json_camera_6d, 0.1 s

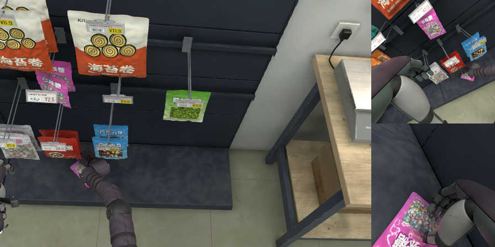R -528 228 2052, -17 37 91, -69 -71 15, 36, tips 15 17 139, 21 67 140, 4 68 141, -13 68 136, -27 70 121. L -511 200 1102, -11 51 85, 10 86 -50, 114, tips 15 24 137, 21 -109 141, 4 -109 140, -13 -110 136, -28 -111 118. Camera 1960, 12 -51 -85
{"right": {"position": [-0.528, 0.228, 2.052], "rotation": [-0.700, 0.607, -0.377, -0.693, -0.705, 0.150], "gripper": 0.036, "thumb": [0.015, 0.017, 0.139], "index": [0.021, 0.067, 0.140], "middle": [0.004, 0.068, 0.141], "ring": [-0.013, 0.068, 0.136], "little": [-0.027, 0.070, 0.121]}, "left": {"position": [-0.511, 0.200, 1.102], "rotation": [0.989, -0.026, 0.149, 0.098, 0.858, -0.505], "gripper": 0.114, "thumb": [0.015, 0.024, 0.137], "index": [0.021, -0.109, 0.141], "middle": [0.004, -0.109, 0.140], "ring": [-0.013, -0.110, 0.136], "little": [-0.028, -0.111, 0.118]}}

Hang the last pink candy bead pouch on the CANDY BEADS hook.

{"right": {"position": [-0.530, 0.235, 2.064], "rotation": [-0.713, 0.594, -0.372, -0.679, -0.718, 0.156], "gripper": 0.036, "thumb": [0.015, 0.017, 0.139], "index": [0.021, 0.067, 0.140], "middle": [0.004, 0.068, 0.141], "ring": [-0.013, 0.068, 0.136], "little": [-0.027, 0.071, 0.121]}, "left": {"position": [-0.510, 0.200, 1.102], "rotation": [0.988, -0.025, 0.150, 0.098, 0.858, -0.505], "gripper": 0.114, "thumb": [0.015, 0.024, 0.137], "index": [0.021, -0.109, 0.141], "middle": [0.004, -0.109, 0.140], "ring": [-0.013, -0.110, 0.136], "little": [-0.028, -0.111, 0.118]}}
